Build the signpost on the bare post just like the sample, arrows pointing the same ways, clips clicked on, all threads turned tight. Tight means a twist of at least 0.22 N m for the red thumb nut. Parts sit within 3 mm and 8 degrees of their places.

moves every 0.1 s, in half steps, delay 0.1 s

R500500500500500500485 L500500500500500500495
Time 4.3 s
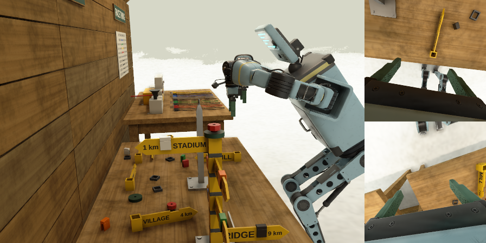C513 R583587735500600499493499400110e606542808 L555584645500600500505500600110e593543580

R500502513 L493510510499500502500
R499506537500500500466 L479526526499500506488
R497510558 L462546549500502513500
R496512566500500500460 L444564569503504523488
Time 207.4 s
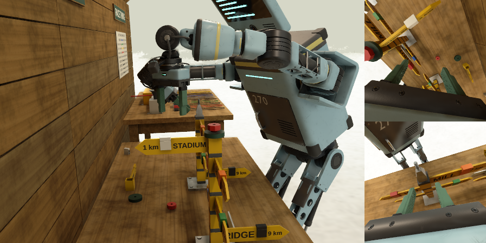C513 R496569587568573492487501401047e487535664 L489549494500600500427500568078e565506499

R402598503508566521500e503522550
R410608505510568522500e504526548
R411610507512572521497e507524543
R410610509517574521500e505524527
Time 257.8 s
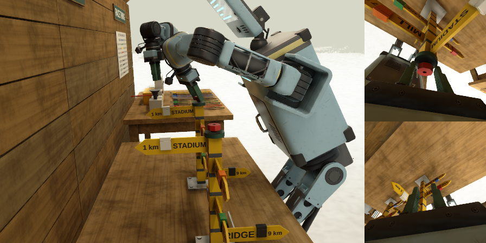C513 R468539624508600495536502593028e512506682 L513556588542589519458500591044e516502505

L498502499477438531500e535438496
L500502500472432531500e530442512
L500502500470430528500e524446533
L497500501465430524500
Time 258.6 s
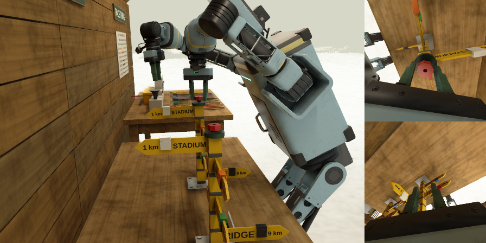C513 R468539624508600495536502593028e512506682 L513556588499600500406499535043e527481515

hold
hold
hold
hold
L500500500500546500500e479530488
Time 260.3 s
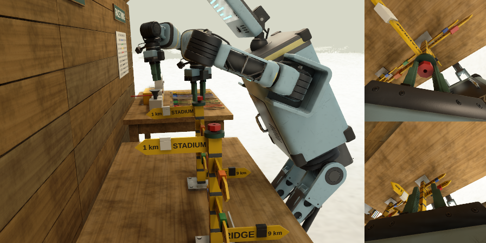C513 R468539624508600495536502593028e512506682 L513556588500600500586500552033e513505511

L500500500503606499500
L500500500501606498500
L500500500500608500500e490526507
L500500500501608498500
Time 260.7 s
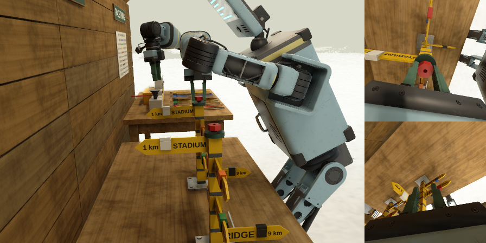C513 R468539624508600495536502593028e512506682 L513556588500600500597500475033e511510511

L500500500501610498500e493522501
L500500500500610500500
L500500500500610500500
L500500500501610498500
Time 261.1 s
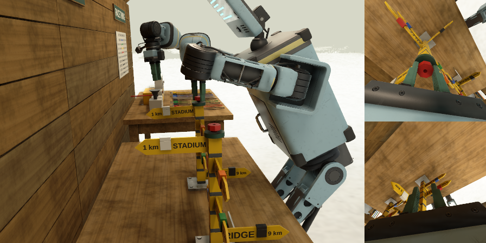C513 R468539624508600495536502593028e512506682 L513556588500600499549499413033e509516512

L500500500501608498500e495520502
L500500500503610499500
L500500500502610501500e498510499
L500500500502610501500e500502500
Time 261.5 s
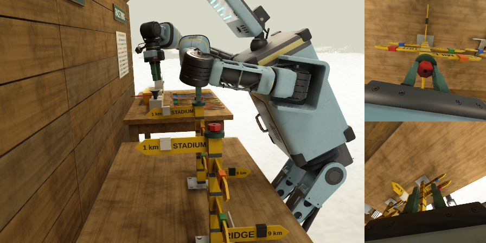C513 R468539624508600495536502593028e512506682 L513556588500600499470499405033e508519513

L500500500503608499500e503488497
L500500500501610498500
L500500500500604500500e497510501
L500500500501570498500
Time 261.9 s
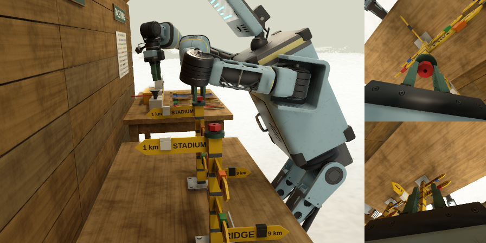C513 R468539624508600495536502593028e512506682 L513556588499600499411499455033e508520513

hold
L500498500500504500500
hold
L500498500501500498511
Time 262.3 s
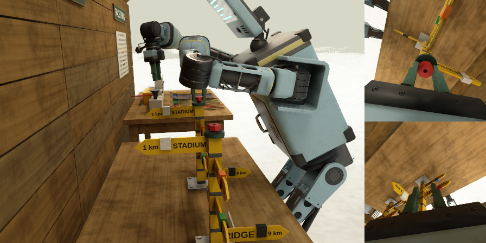C513 R468539624508600495536502593028e512506682 L513556588499600499403499475033e508520514

hold
L500500500500500500500
hold
L499500502500496500500
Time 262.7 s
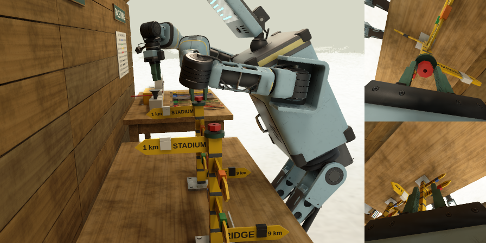C513 R468539624508600495536502593028e512506682 L513556588500600499403500475044e508520513

L500500500500458500500
L500500500500414500500
L500500500500390500500e506472496
L500500500500386500500
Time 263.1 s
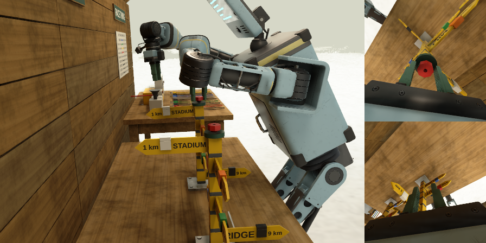C513 R468539624508600495536502593028e512506682 L513556588500600500429500430044e509517513

L500500500500386500500
L500502500498386499500e508474493
L500500500498386499500
L500498500500386500500
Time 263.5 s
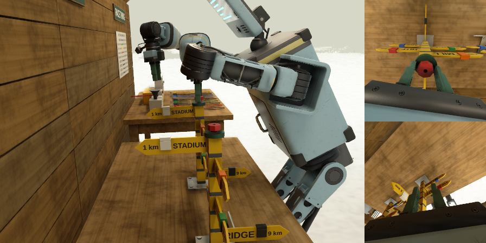C513 R468539624508600495536502593028e512506682 L513556588500600500495500400044e510513512

L500500500500386500500e511470496
L500500500498386499500
L500500500498386499500
L500500500500386500500e513468500
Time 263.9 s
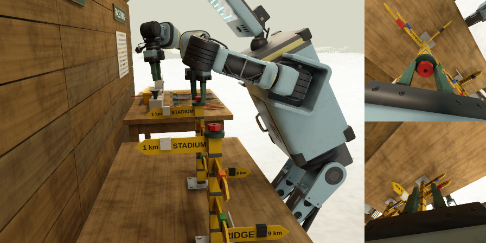C513 R468539624508600495536502593028e512506682 L513556588501600500572499430044e512507511

L500500500500388500500
L500500500500386500500e517464497
L500500500500386500500
L500498500498386499500
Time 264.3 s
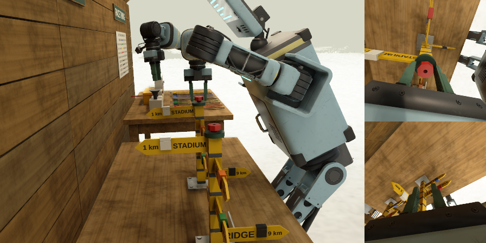C513 R468539624508600495536502593028e512506682 L513556588500600501600500507044e515500511

L500500500498388499500e518464504
L500500500500386500500
L500500500500386500500e522462506
L500500500500386500500
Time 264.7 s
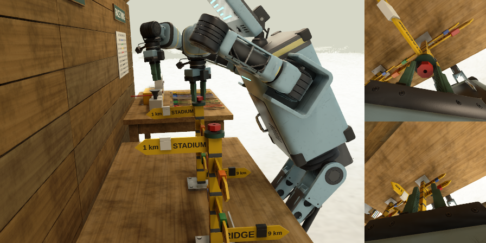C513 R468539624508600495536502593028e512506682 L513556588500600501561499579044e519493512

L500500500500388500500e525460512
L500500500498386499500
L500498500498386499500e528460515
L500500500500388500500
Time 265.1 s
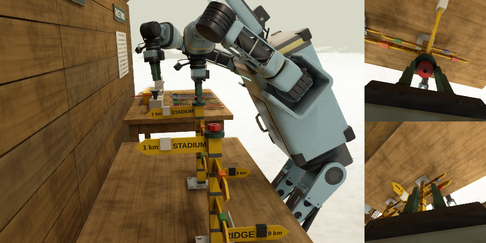C513 R468539624508600495536502593028e512506682 L513556588500600500471500596044e526482515

L500500500500386500500e534458518
L501500498500390500500
L500498500499428502500
L500500500500474500485
